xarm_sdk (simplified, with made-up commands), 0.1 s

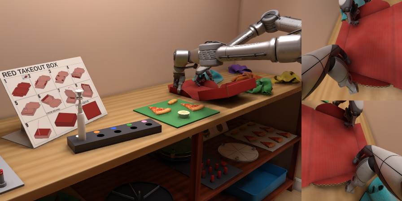R 738 -260 899, -11 -19 -98, 78 60 -20, 31, tips 14 18 124, 16 85 125, 7 47 81, -11 44 72. L 783 -28 893, -3 21 -98, -51 84 20, 31, tips 14 -16 124, 17 -80 123, 7 -47 80, -11 -44 71. Base. Camera -83 1408 1360, 57 -77 -30, -80 -60 0
right.set_servo_cartesian([737.8, -260.4, 899.2, -168.2, 5.0, 128.7])
right.set_gripper_position(255)
right.move_thumb(14.3, 18.3, 123.7)
right.move_index(16.0, 84.5, 125.1)
right.move_middle(6.6, 46.7, 80.6)
right.move_ring(-10.7, 43.7, 71.6)
left.set_servo_cartesian([782.9, -28.4, 892.6, 168.7, 5.0, -149.5])
left.set_gripper_position(258)
left.move_thumb(13.9, -15.9, 123.6)
left.move_index(16.6, -80.3, 123.2)
left.move_middle(6.9, -46.9, 79.9)
left.move_ring(-10.9, -43.7, 71.3)
base.move(0.0, 0.0, 0.0)

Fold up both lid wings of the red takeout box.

right.set_servo_cartesian([743.8, -246.7, 903.0, -171.3, 5.0, 127.9])
right.set_gripper_position(144)
right.move_thumb(15.6, 22.7, 122.8)
right.move_index(16.0, 85.0, 125.2)
right.move_middle(6.5, 47.0, 80.4)
right.move_ring(-10.7, 43.8, 71.6)
left.set_servo_cartesian([780.4, -30.6, 879.9, 167.6, 4.9, -149.6])
left.set_gripper_position(270)
left.move_thumb(14.9, -23.3, 122.8)
left.move_index(14.6, -98.7, 127.1)
left.move_middle(6.9, -46.9, 80.0)
left.move_ring(-10.9, -43.7, 71.5)
